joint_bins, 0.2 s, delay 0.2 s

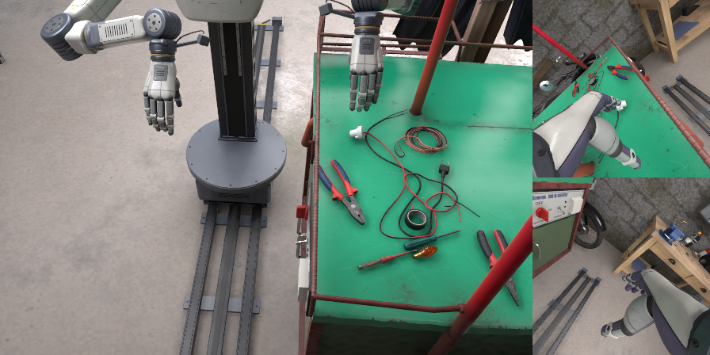R joints 68 30 -68 116 -139 98 -108, 529 -67 928, 0 0 -100, 100 0 0, 89, tips 21 -1 125, 22 111 122, 4 95 126, -13 98 123, -29 96 106. L joints 23 75 -4 120 68 -82 30, 485 394 994, 0 0 -100, -100 0 0, 96, tips 15 12 123, 21 -106 124, 4 -106 125, -13 -107 122, -28 -104 102. Torso joints 637. Base. Camera 1386 242 1700, -65 -5 -76, -7 100 0

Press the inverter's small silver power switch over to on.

128 128 128 128 128 128 128 58 130 148 118 128 130 127 129 122 128 129 120 127 128 120 129 128 128 128 128 128 128 128 255 128 128 128 128 128 128 128 128 128 128 128 128 128 128 128 128 128 128 128
